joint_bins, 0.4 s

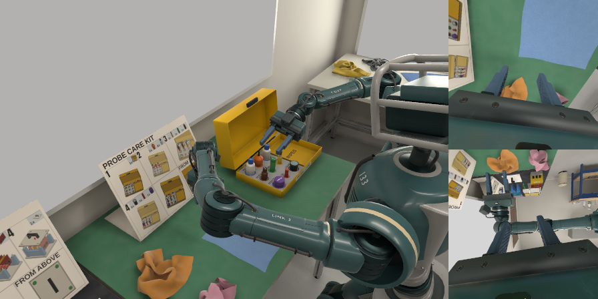R joints 115 55 -114 113 -15 32 -81, 435 -49 1128, 8 93 -35, -99 3 -15, 51. L joints 98 26 -104 76 100 -81 -43, 551 141 957, 1 -1 -100, -100 1 -1, 56. Torso joints 391. Base. Camera -7 807 1753, 49 -67 -56, -81 -59 0

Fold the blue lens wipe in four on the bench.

120 109 133 126 213 42 214 118 128 128 128 128 128 128 128 130 128 128 128 128
